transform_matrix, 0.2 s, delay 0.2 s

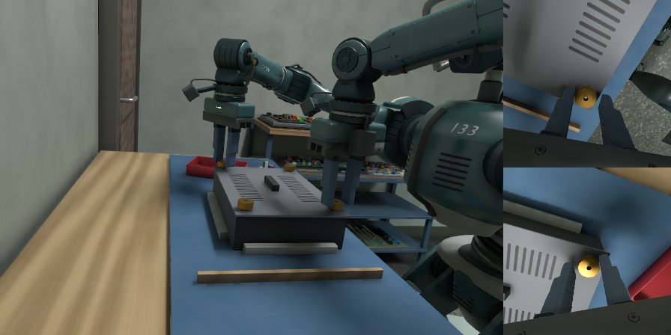R 530 -111 95, 0 -1 -100, 51 -86 1, 30. L 380 122 96, -1 0 -100, -97 -23 1, 30. Base. Camera 648 643 272, -22 -94 -24, -97 20 10
right matrix: 0.859 0.511 -0.001 0.530 0.511 -0.859 -0.008 -0.111 -0.005 0.006 -1.000 0.095; gripper: 0.030
left matrix: 0.233 -0.972 -0.008 0.380 -0.972 -0.233 0.000 0.122 -0.002 0.008 -1.000 0.096; gripper: 0.030
base: 0.000 0.000 0.000

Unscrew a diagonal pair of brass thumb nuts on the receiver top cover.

right matrix: 0.993 0.114 -0.006 0.529 0.114 -0.993 -0.007 -0.112 -0.007 0.006 -1.000 0.094; gripper: 0.036
left matrix: -0.177 -0.984 -0.010 0.380 -0.984 0.177 0.005 0.122 -0.003 0.011 -1.000 0.096; gripper: 0.035
